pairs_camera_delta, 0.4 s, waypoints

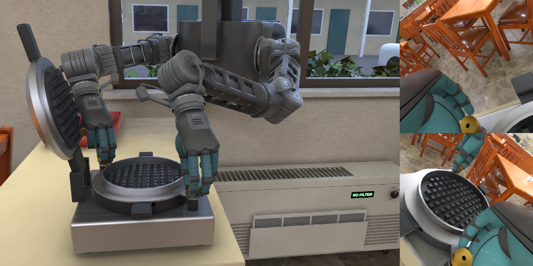R -221 51 821, -2 96 29, 49 26 -83, 29, tips 14 24 124, 24 67 125, 6 68 125, -10 43 56. L -15 99 673, -2 96 30, -39 -28 88, 30, tips 15 -24 124, 24 -69 126, 6 -70 125, -10 -40 65. Base. Camera 1261, 2 -96 -29

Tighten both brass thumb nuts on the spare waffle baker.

R: position x=+1 y=+1 z=+1 rotation rx=-0.1 ry=-0.4 rz=+0.0 grip=+1 thumb thumb_x=+1 thumb_y=+0 thumb_z=+0 index index_x=+0 index_y=+1 index_z=+0 middle middle_x=+0 middle_y=+0 middle_z=+0 ring ring_x=+0 ring_y=-1 ring_z=+3 | L: position x=+1 y=+1 z=+2 rotation rx=+0.1 ry=-0.4 rz=-0.2 grip=+1 thumb thumb_x=+1 thumb_y=+0 thumb_z=+0 index index_x=+0 index_y=+0 index_z=+0 middle middle_x=+0 middle_y=+0 middle_z=+0 ring ring_x=+0 ring_y=+0 ring_z=+1 | base forward=+0 left=+0 turn_left=+0.0
